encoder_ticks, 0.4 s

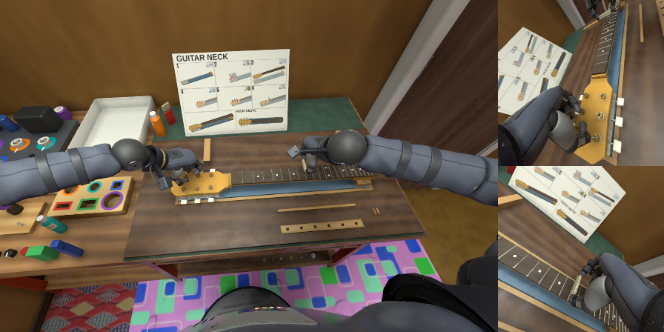R joints 50 63 -70 126 31 -72 71, 477 -244 969, 0 1 -100, 100 -8 0, 24, tips 16 20 124, 16 72 125, 6 45 63, -10 43 56, -22 42 51. L joints 75 47 -101 104 67 -34 11, 510 109 928, 1 -1 -100, -58 81 -1, 10, tips 18 -29 106, 18 -64 108, 6 -43 72, -10 -41 63, -22 -40 56. Torso joints 789. Base. Head -9 54. Camera 122 -12 1492, 58 -9 -81, -16 -99 0
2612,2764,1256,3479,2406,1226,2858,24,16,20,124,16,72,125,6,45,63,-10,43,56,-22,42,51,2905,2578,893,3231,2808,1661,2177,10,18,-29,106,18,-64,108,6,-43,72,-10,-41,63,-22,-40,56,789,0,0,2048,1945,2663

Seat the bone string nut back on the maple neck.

2611,2764,1255,3477,2404,1228,2858,8,17,34,122,17,59,122,6,45,63,-11,43,56,-21,41,52,2698,2636,1081,3363,2445,1464,2591,9,18,-29,106,18,-64,108,6,-43,74,-10,-40,66,-22,-39,59,790,0,0,2048,1946,2663
